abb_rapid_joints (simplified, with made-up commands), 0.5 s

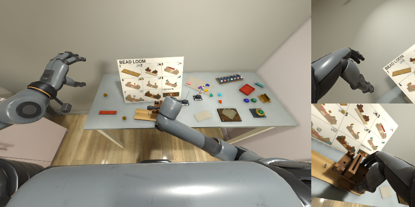R joints 11 29 -54 128 -10 -99 72, 433 -78 113, -1 -1 -100, 97 -24 0, 64, tips 17 8 124, 27 87 125, 6 88 124, -16 82 121. L joints 89 136 -118 139 -76 -23 163, 477 300 362, 75 -13 -64, -63 11 -77, 84, tips 17 4 123, 28 -96 125, 6 -98 125, -17 -97 121. Torso joints 728. Base. Camera 121 -2 650, 55 -1 -83, -2 -100 0
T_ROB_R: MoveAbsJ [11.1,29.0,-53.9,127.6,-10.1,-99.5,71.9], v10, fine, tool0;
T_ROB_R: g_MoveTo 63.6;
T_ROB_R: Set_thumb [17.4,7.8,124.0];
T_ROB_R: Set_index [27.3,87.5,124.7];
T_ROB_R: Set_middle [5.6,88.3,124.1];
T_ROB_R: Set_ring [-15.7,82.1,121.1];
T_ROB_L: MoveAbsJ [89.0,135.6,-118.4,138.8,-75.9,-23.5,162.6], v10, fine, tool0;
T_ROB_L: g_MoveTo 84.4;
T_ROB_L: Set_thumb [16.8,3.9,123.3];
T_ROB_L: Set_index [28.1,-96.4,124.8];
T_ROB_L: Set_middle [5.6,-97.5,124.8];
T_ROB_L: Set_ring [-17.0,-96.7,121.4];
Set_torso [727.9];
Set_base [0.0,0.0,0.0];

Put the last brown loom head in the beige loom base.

T_ROB_R: MoveAbsJ [21.0,14.0,-62.5,110.4,-11.3,-98.8,76.0], v300, fine, tool0;
T_ROB_R: g_MoveTo 48.9;
T_ROB_R: Set_thumb [22.1,47.0,115.9];
T_ROB_R: Set_index [25.3,61.5,121.7];
T_ROB_R: Set_middle [5.6,75.7,122.4];
T_ROB_R: Set_ring [-15.9,82.0,121.1];
T_ROB_L: MoveAbsJ [88.9,135.5,-118.5,138.9,-75.8,-23.6,162.4], v10, fine, tool0;
T_ROB_L: Set_thumb [16.5,4.1,123.1];
T_ROB_L: Set_index [28.5,-96.4,124.7];
T_ROB_L: Set_middle [5.6,-97.4,124.8];
T_ROB_L: Set_ring [-17.0,-96.9,121.3];
